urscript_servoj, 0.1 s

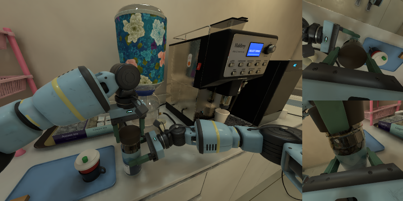R joints 112 47 -98 102 -12 32 -91, 509 -37 88, 1 98 -21, 100 -2 -1, 75. L joints 129 1 -75 71 96 -108 -100, 506 -41 182, -1 0 -100, -13 99 0, 76. Torso joints 392. Base. Head -17 22. Camera 208 -27 434, 89 -27 -38, -30 -96 0
servoj([1.9626, 0.8166, -1.7150, 1.7824, -0.2052, 0.5626, -1.5865]) # right
rq_move(82) # right
servoj([2.2527, 0.0155, -1.3148, 1.2412, 1.6838, -1.8796, -1.7390]) # left
rq_move(79) # left
set_torso([0.392])
set_base([0.000, 0.000, 0.0000])
set_head([-0.2999, 0.3859])

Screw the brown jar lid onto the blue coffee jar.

servoj([1.9718, 0.8167, -1.7220, 1.7863, -0.2137, 0.5628, -1.5839]) # right
rq_move(105) # right
servoj([2.2386, 0.0146, -1.2958, 1.2450, 1.6568, -1.8886, -2.0882]) # left
rq_move(102) # left
set_base([0.000, 0.000, -0.0002])
